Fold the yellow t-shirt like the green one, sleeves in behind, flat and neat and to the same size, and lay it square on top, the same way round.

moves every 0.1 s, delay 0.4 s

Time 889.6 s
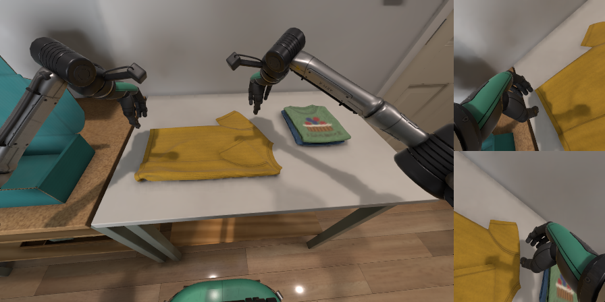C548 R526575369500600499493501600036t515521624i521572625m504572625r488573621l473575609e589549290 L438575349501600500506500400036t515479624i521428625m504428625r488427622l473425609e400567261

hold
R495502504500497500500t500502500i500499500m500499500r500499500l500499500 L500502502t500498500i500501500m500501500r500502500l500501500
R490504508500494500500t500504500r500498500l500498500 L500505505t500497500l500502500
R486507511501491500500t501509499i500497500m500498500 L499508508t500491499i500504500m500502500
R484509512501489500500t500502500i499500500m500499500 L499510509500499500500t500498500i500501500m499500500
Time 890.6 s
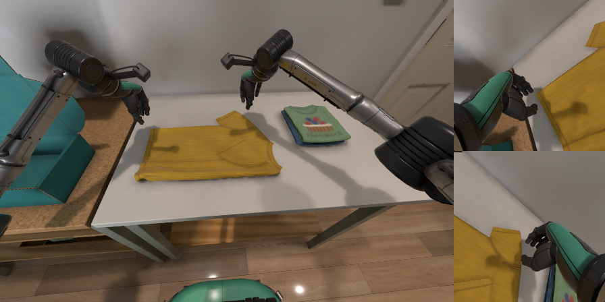C548 R519579377500600500479500598029t515527624i521571625m504571625r488571621l473573609e581549294 L437578354500600500507500400028t515473624i521430625m504429625r488429622l472427609e402568263

R488519511501489501500 L500519508
R491519509501491501500 L500519506
R490519507501492500500e488495503 L500518505
R484515502500492500500e492478506 L500515503
R490511501500495500500e497464507 L499511502
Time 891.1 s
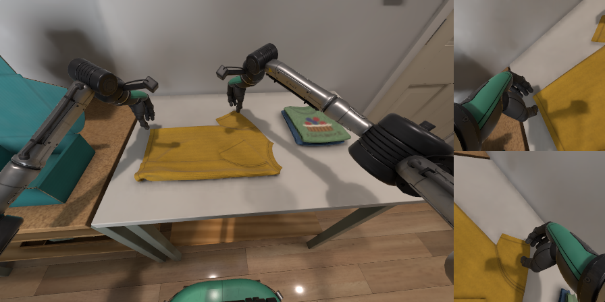C548 R511588385501600500457501590032t515523624i521570625m504571625r488571621l473573609e571550296 L437588359500600500507500400033t515477624i521430625m504430625r488429622l472427609e405570263

R505507504501500500500e501464505 L500508501
R512502506e503478502 L500503501
hold
hold
hold
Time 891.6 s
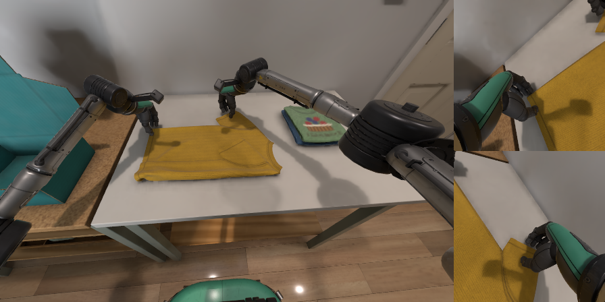C548 R504596386501600500445501584032t515523624i521570625m504571625r488571621l473573609e566542298 L437596361500600500507500400033t515477624i521430625m504430625r488429622l472427609e406572262

hold
hold
R500499499 L500499499
hold
hold
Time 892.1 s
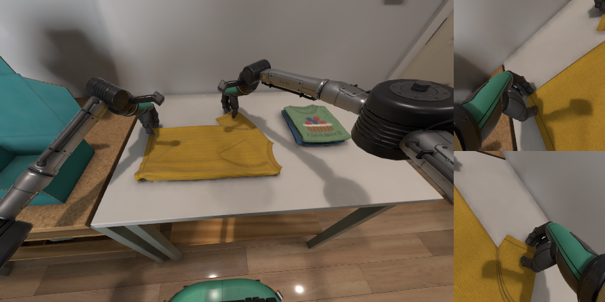C548 R507597388500600500447500585032t515523624i521570625m504571625r488571621l473573609e567536299 L437597362500600500507500400033t515477624i521430625m504430625r488429622l472427609e406572262

hold
R500502499500501500500 L500501499
R500505499499502500500 L500504499
R500506499499502501500 L499506499
R500506499500502501500 L499507499
R500505499500502500500 L499505499
R500504499 L500504499
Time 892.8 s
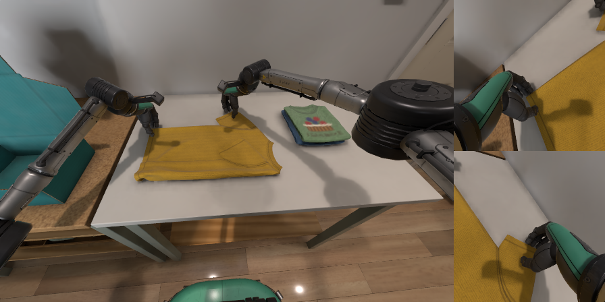C548 R507597388500600500448500585032t515523624i521570625m504571625r488571621l473573609e567536299 L436597361500600500507500400033t515477624i521430625m504430625r488429622l472427609e406573261

R500504499 L500503500
L500504500
hold
R500504500 L500504500
hold
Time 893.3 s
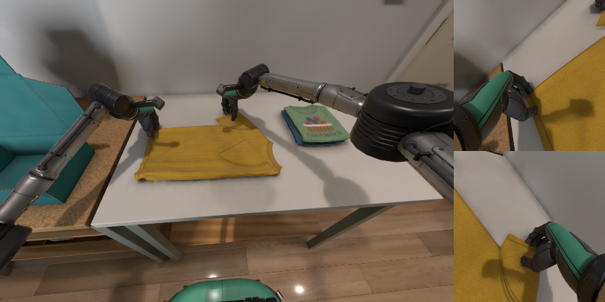C548 R507600388500600500450500587032t515523624i521570625m504571625r488571621l473573609e567537299 L436600361500600500507500400032t515477624i521430625m504430625r488429622l472427609e405574261

R500505500
hold
Ri500501501m500499501 Lt499500500
hold
R500504500
Rt501499500m499500500 L500505501
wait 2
Ri500498500m500499501 Lr500502500
Rt500504500i500493499m501495500r500496500l500496500 L500504500t500496500i500504500m500504500r500506500l500504500
hold
R501505499t500504500i500494500m500495500r500496500l500495500 Li500504500m500504500r500506500l500505500
Rt500504500i500496500m500495500r500496500l500495500 Lt501495500i500504500m500504500r500506500l500505500
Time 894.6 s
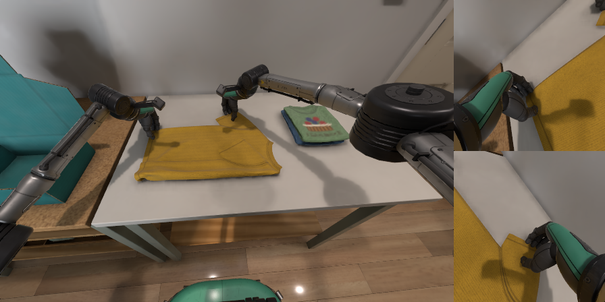C548 R507600388499600500450500587032t515523624i521570626m503570625r488571621l473573609e567538299 L436600362500600500507500400032t515477624i521430625m504430625r488429622l472427609e406574261

Rt500504500i500496500r500496500l500495500 Li500504500m500504500r500506500l500506500
Rt500504500i500495500m500495500r500496500l500495500 Lt501495500i500504500m500504500r500506500l500506500
R500504501t500505500i500495500m500496500r500496500l500495500 Lt500495500i500505500m500504500r500506500l500506500
Rt500505500i500495500m500496500r500496500l500495500 Lt500495500i500505500m500504500r500506500l500506500
Rt500505500i500495500m500496500r500496500l500495500 Lt500494500i500505500m500504500r500506500l500506500
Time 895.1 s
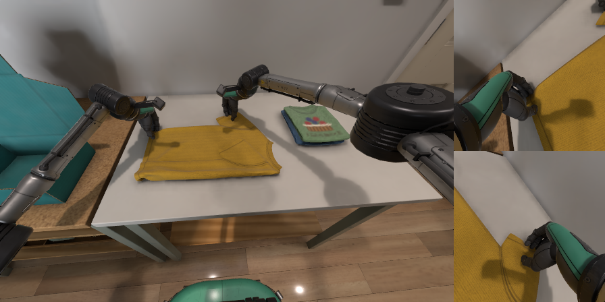C548 R507600388500600500450500587020t515527624i521562625m504562625r488565621l473566609e567537299 L436600361500600500507500400024t515474624i521435625m504435625r488438622l472434610e406574261

R500505500t500505500i500495500m500496500r500496500l500495500 Lt500494500i500505500m500504501r500506500l500506500
Rt500506500i500495500m500496501r500496500l500495500 Lt501493500i500505500m500504501r500506499l501506500
Rt500506499i500494499m500496500r500496500l500494500 Lt501493500i500505500m500505500r500505499l501506500
Rt500507499i500494498m500495500r500496500l500494500 Lt501493500i500506500m500506500l501505499
R500505501t501507500m500495500r500496500l500494500 Li500506499m500506499
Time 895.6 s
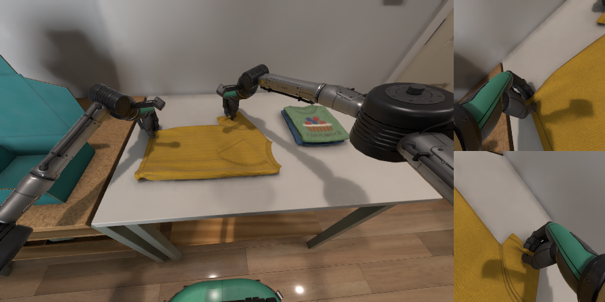C548 R507600388500600500450500587009t515532625i521555626m504556625r488559621l472559609e567537299 L436600361500600500507500400013t514469625i521442625m504441625r488447622l472443610e406574261

Rt501502500m500495500r500496500 Lt500498499i500507499m500506500
Rt501507498m500499499r500494500 Lt500494498i500503499m500502499
Rt502512496i499495498m500498498 Lt501489497i499505499m500502499
Rt502515495i499493498m500497498 Lt501484496i499506498m500502498
Lt501483495
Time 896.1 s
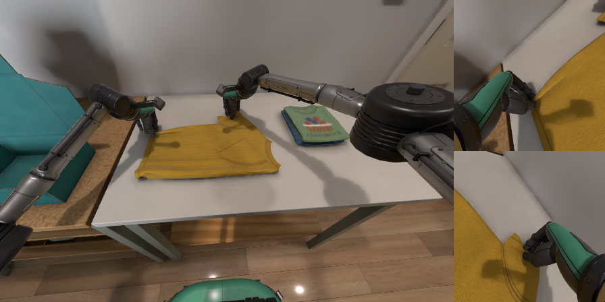C548 R507600388500600500450500587000t514535626i521549625m504550626r488553621l472550610e567537299 L436600361500600500507500400001t515465626i521449626m504448626r488453621l473451609e406574261

Rt502514496
hold
hold
hold
hold
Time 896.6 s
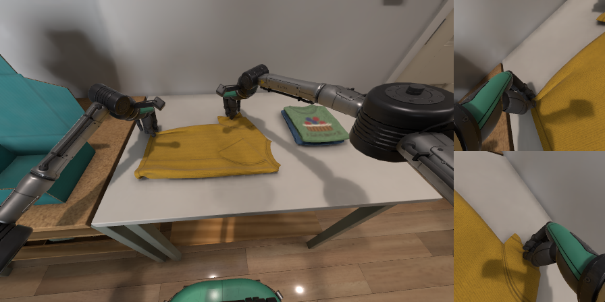C548 R507600388500600500450500587000t514536625i521548625m504549625r488547621l472549610e567537299 L436600361500600500507500400000t515464625i521449626m504448626r488453621l473451609e406574261

R501504501
R501502500t503521493i499491496m501496498 L499503501499500501500t502478492i499511496m501505497
R500499500t504529488i498486494m501493497 L499502501t503470487i498515493m501508496
R500496500500501500500 L499500501
R500493499t504528488 L500498500t503470487
R501491497501501500500 L500496499i494514494
R501491496t504529487i498485493 L500495499
R501491496500501500500 L500495499i496516493
R500490496500502500500t504529488m501492496 L500495500
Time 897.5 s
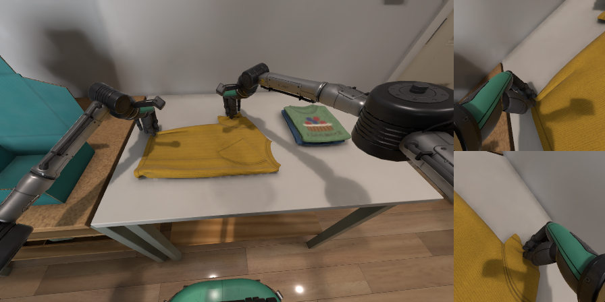C548 R507598387500600499451500587000t514537625i522548625m504549625r488547621l472549609e568536298 L436600361499600499507499400000t516461625i526450626m504449625r488453621l473451609e406573261

R500490495500503500500 L499495500
R501490493500503500500 L499496499
R501489492500503500500 L500496497501500500500
R502489491501504500500 L500496497
R501488489501505500500 L499497497501500500500
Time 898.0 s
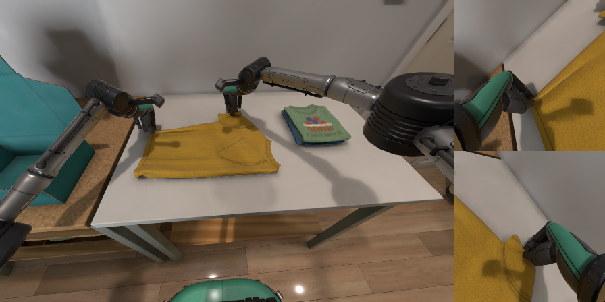C548 R508594386500600500453500588000t514537625i520549625m504549626r488547621l472549609e571533298 L436598361499600500507500400000t513459624i516447626m504449625r488453621l473451609e405573261

R502489488501505501500 L499497497501500500500
R501490488501505501500 L500497496502500500500
R502492487501506500500 L500497496
R502492486501506500500 L500497496501500500500
R502493485501507501500 L500498496501500500500
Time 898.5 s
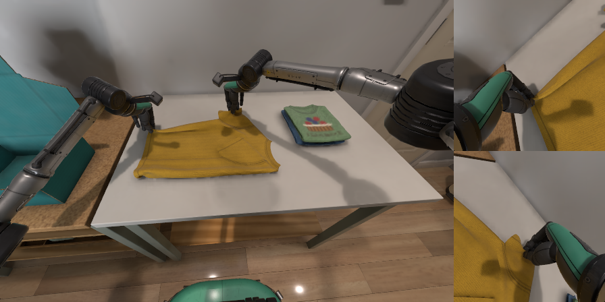C548 R508588381500600502459498591000t514538625i520549625m504549626r488547621l472549609e576528297 L436595360500600501507501400000t513459624i517447626m504449625r488453621l473451609e405572261

R502493485501507501500 L500498496
R502494484502508500500 L500498495502500500500
R502495483502508500500 L499498495
R501495482502508500500 L499498495502501500500
R501495483501508500500 L500498495
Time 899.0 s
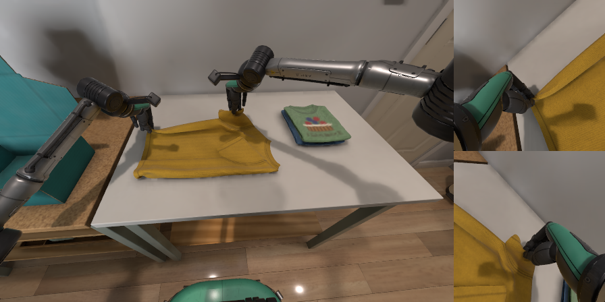C548 R509583373498600505472495596000t514538625i520549625m504549626r488547621l472549609e584523294 L436594358499600504507504400000t513459624i517447626m504449625r488453621l473451609e403573258

R502497483501508500500 L501499495501500500500
R502498484502508500500 L501499496
R502499485502508500500 L500500496501500501500
R501501485501508500500 L500500496502500501500
R501502485501508500500 L500500496502500500500
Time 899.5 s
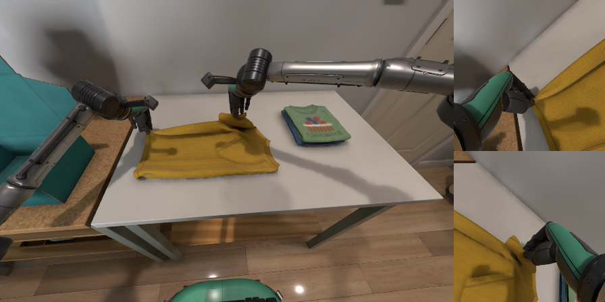C548 R510580365499600509486491599000t514538625i520549625m504549626r488547621l472549609e587521293 L436593356499600507507507400000t513459624i517447626m504449625r488453621l473451609e401573255

R501503486501507499500 L500500497
R501504487501507499500 L500500497501500500500
R501505487501507500500e496497501 L500500497501500500500
R501505488501506500500 L500500497501500500500
R501505489501506500500 L500500497501500500500
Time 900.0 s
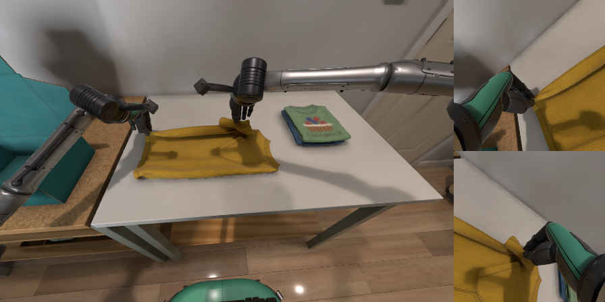C548 R511581357500599513501487599000t513538625i520549625m504549626r488547621l472549609e588520292 L436593354499600510507510401000t513459624i517447626m504449625r488453621l473451609e400574253

R501506489501506499500 L500501497501500500500
R500506490501505499500 L500500498501500500500
R500506491501505500500 L500500498501500500500
R501506492501505500500 L500501498
R501505493501504499500
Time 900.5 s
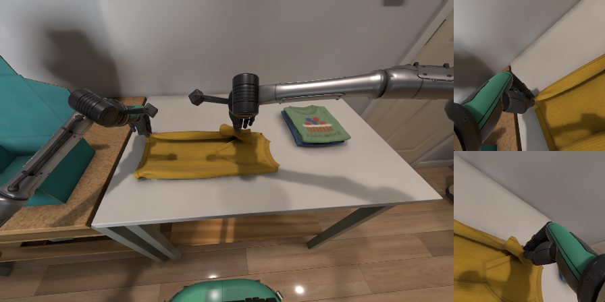C548 R512584351502599515513485598000t513538625i520549625m504549626r488547621l472549609e587520293 L436594353499599511507511401000t513459624i517447626m504449625r488453621l473451609e399575251

R500505493501504499500 L501500498501500500500
R500504494
R500502497500502500500 L500500499
hold
hold
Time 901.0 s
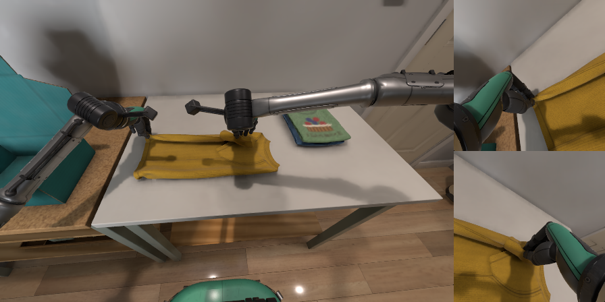C548 R512587346504598517521483596000t513538625i520549625m504549626r488547621l472549609e585521294 L436594352499599513507513401000t513459624i517447626m504449625r488453621l473451609e398575250

hold
hold
R500501498 L500500499
R501502496501501500500 L500501499501500500500
R501503494501502500500 L500501498502500500500
R500503493501503500500 L500501498502500500500
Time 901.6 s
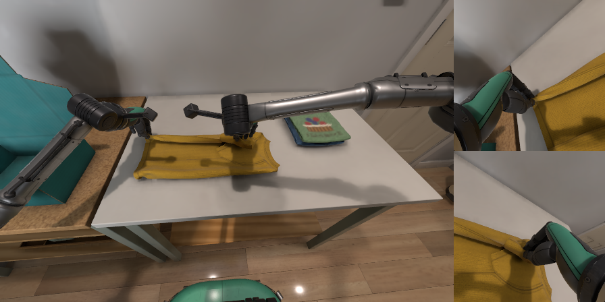C548 R512588345504598517524482595000t513538625i520549625m504549626r488547621l472549609e584522294 L436594351499599513507513401000t513459624i517447626m504449625r488453621l473451609e398575250

R500504493502503499500 L500501498503500500500
R501505493502503499500 L500502497503500500500
R501506492502503499500 L500503497503500500500
R500506491502503500500 L500502497503500500500
R500506492502503500500 L500502497503500500500
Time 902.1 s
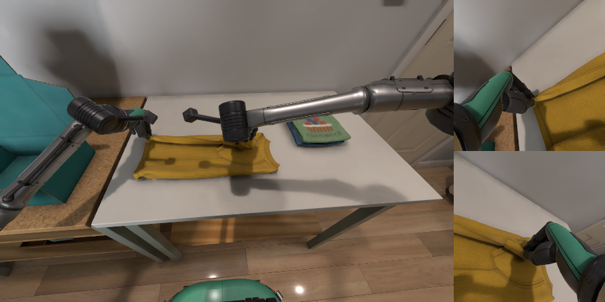C548 R512589343505598519527480594000t513538625i520549625m504549626r488547621l472549609e583522294 L436595351499599517507517402000t513459624i517447626m504449625r488453621l473451609e397576248

R500506492502503499500 L500502498503500500500
R501507492502503499500 L500503498503500500500
R501507493502503499500 L500502497503500501500
R500506494502502499500 L500501497503500501500
R500505495502502499500 L500501498503500500500
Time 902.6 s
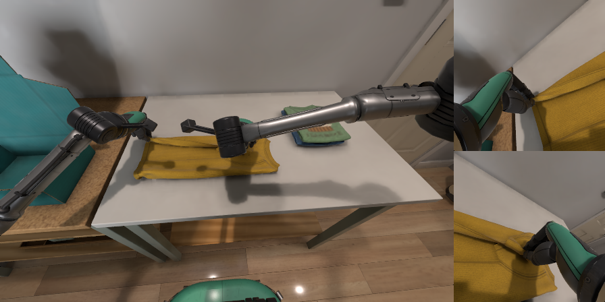C548 R513593338507597522532477592000t513538625i520549625m504549626r488547621l472549609e581524295 L436596350499598522507522403000t513459624i517447626m504449625r488453621l473451609e396576244

R501504496 L500501499
R501503496501501499500 L500502498501500500500
R501502498
R500501499
hold
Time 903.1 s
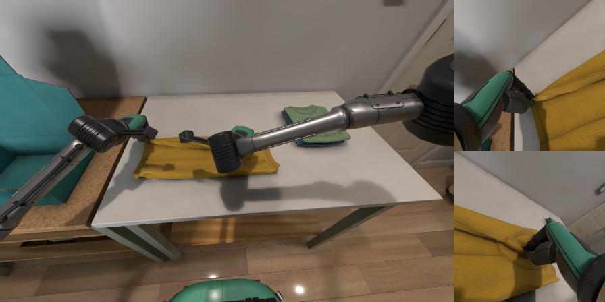C548 R513596336510596525535473590000t513538625i520549625m504549626r488547621l472549609e579526296 L436597349498596527507527404000t513459624i517447626m504449625r488453621l473451609e395577241

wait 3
R499500499
R497501499 L501500501
R497501499 L501500501501500500500
R497500499 L500501500
R498500499
R499500499500500501500
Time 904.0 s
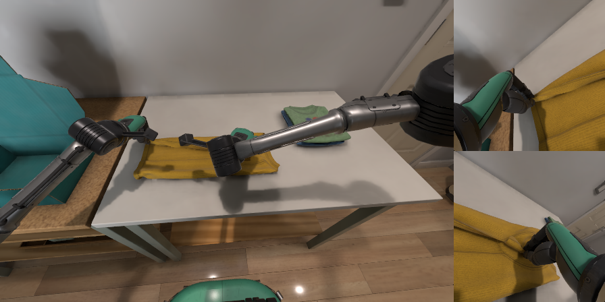C548 R513597335510596526536472589000t513538625i520549625m504549626r488547621l472549609e578527297 L436597349498596527507527404000t513459624i517447626m504449625r488453621l473451609e395577241

hold
hold
hold
hold
hold
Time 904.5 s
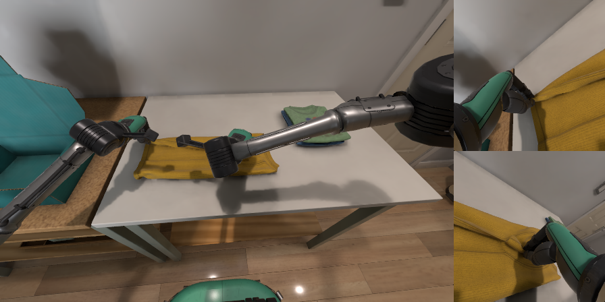C548 R512597335510596526536473589000t513538625i520549625m504549626r488547621l472549609e577527297 L436598349498596528507528404000t513459624i517447626m504449625r488453621l473451609e395578240

R501500500
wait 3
R499500499500501499500t504525489i500487494m501494496r500502501l500502500 L501499499t505477490i502516494m501505497r500498501l499498501
R498499498t503510495i501500499m500505498r499508501l498509501 L501499497499500500500t503492496i503504498m500496499r499492501l498491501
R497499496t502493499i501515501m500512500r499518501l499520501 L501500495t502510500i503489500m500486501r499482501l498485501
R496499494499500500500t501486500i501519500m500515500r500519500l500520500 L500500494498500500500t502516500i502484500m500488500r500481500l500483500
R496499493499499500500t501483501i500518500m500513500 L500500492t501518500i502483499m500486500l501489500
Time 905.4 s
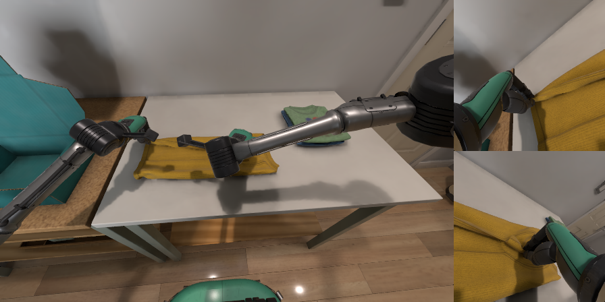C548 R512597335510596526536472589000t513538625i520549625m504549626r488547621l472549609e577527297 L436598349498596528507528404000t513459624i517447626m504449625r488453621l473451609e395578240

R496498492498499501500t500490501i500509500m500510500r501507499l502506499 L500499491498500500500t500510500i501491499r501493499l501493499
R497498492498499501500t500497500m500505500l501502499 L501500491t500503500m500495500l501495499
R498498493498498501500i500499500 L501499493i500501500
R498499495498498501500 L500500494499500500500
R499499497498499501500 L500499496t500499500
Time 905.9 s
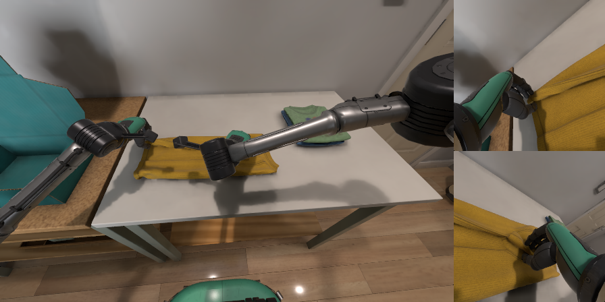C548 R510597332510596525536473590028t515525624i521569626m504566625r487568622l472570610e576527297 L437598345498597526507526404028t515475624i521431625m504433625r487432622l472432610e394577239

R500500498 L500500498
L500500499
hold
hold
hold
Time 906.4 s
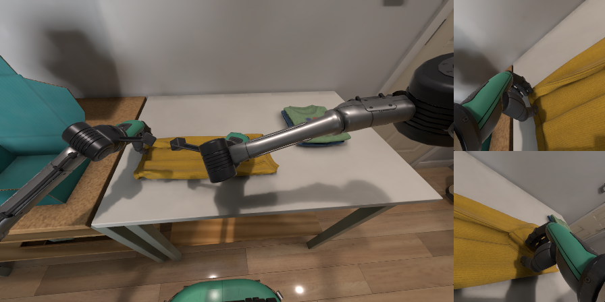C548 R509596329508597521534477591030t515524624i521569626m504569625r488570621l473572609e577527297 L437598342498597524507524403031t515476624i521431625m504430625r488430621l472428609e393576237

hold
R500499499497499501500 L500499500498500499500
R499499499495499502500 L500499499495500499500
R499499499494500502500 L501499499493500500500
R499499498493500503500 L501499498493500500500
R499499497493499503500 L500499498492500499500
R499499497493499503500 L500499497492500499500
